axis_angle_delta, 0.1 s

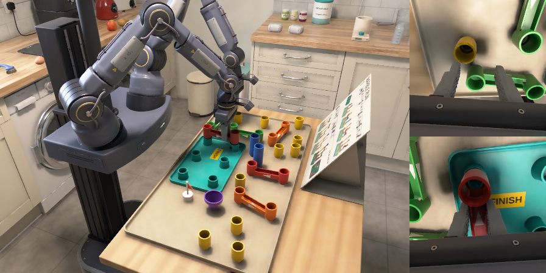R 421 109 67, 0 -1 -100, -1 -100 1, 23. L 386 289 81, 0 0 -100, -12 -99 0, 49. Base. Camera 772 -901 761, -33 77 -55, 92 39 -2

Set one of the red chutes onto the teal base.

right position: 0.0 -0.1 -1.0; rotation: 0.84 -0.52 0.13 0.1; gripper: 0.0
left position: 0.0 0.0 0.0; rotation: 0.96 -0.27 0.00 0.1
base: 0.0 0.0 0.0
